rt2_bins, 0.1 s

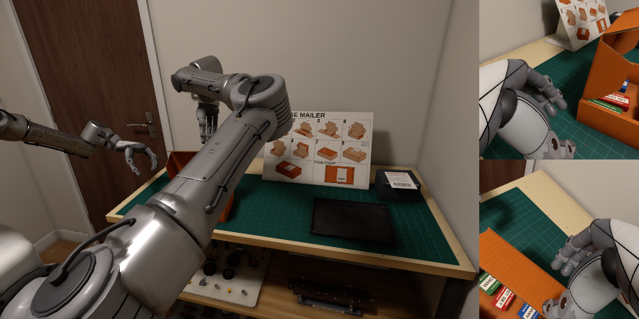R 750 -50 1115, -26 5 -96, 93 28 -24, 42, tips 14 22 134, 25 80 136, 7 80 136, -11 80 131. L 739 207 979, -31 -49 -82, -81 58 -4, 42, tips 14 -22 134, 25 -80 136, 6 -79 135, -11 -80 132. Base. Camera -43 -444 1419, 86 30 -41, 29 -95 -7

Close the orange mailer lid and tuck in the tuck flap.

0 129 137 120 121 129 129 152 128 128 128 128 128 128 128 128 128 128 128 128 128 128 128 128 128 128 153 128 128 128 128 128 128 128 128 128 128 128 128 128 128 128
